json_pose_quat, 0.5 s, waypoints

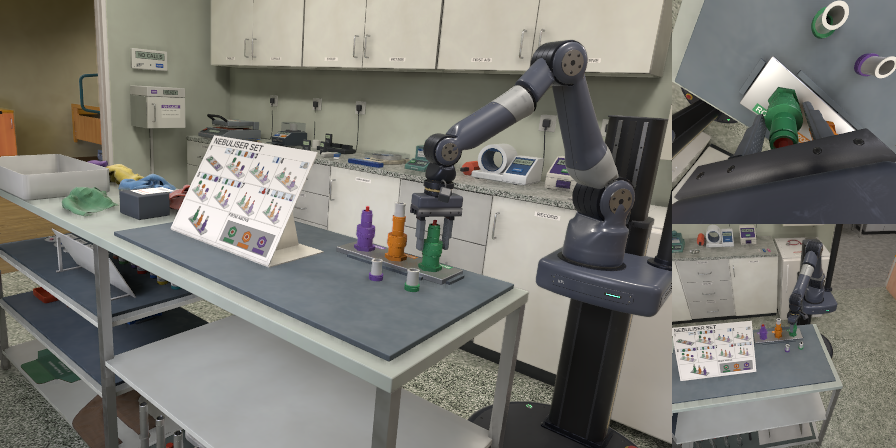R 440 -259 86, 0 0 -100, 83 -55 0, 54. Base. Camera 1486 324 421, -74 -63 -25, -66 75 6
{"arm": {"position": [0.440, -0.259, 0.086], "rotation": [0.002, -0.882, -0.472, 0.002], "gripper": 0.054}, "base": [0.000, 0.000, 0.000]}

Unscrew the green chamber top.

{"arm": {"rotation": [0.002, -0.999, 0.040, 0.001]}}
